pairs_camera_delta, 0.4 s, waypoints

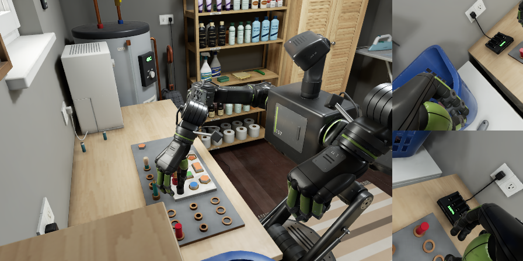R -60 165 777, 4 87 50, -71 38 -60, 29, tips 15 25 125, 24 69 125, 6 69 125, -10 41 66, -21 39 60. L 194 146 479, 3 88 48, 97 -14 19, 0, tips 15 -41 123, 24 -49 125, 6 -50 125, -10 -41 61, -22 -40 55. Camera 674, -3 -87 -49

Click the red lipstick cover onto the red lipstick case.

R: position x=+10 y=+76 z=-28 rotation rx=+0.7 ry=-3.3 rz=-2.2 grip=-1 thumb thumb_x=+0 thumb_y=+0 thumb_z=+0 index index_x=+0 index_y=+0 index_z=+0 middle middle_x=+0 middle_y=+0 middle_z=+0 ring ring_x=+0 ring_y=+1 ring_z=-1 little little_x=+0 little_y=+0 little_z=+0 | L: position x=+0 y=+0 z=+0 thumb thumb_x=+1 thumb_y=-2 thumb_z=-1 index index_x=-1 index_y=+1 index_z=-1 middle middle_x=+0 middle_y=+1 middle_z=-1 ring ring_x=+0 ring_y=+0 ring_z=+0 little little_x=+0 little_y=-1 little_z=+0
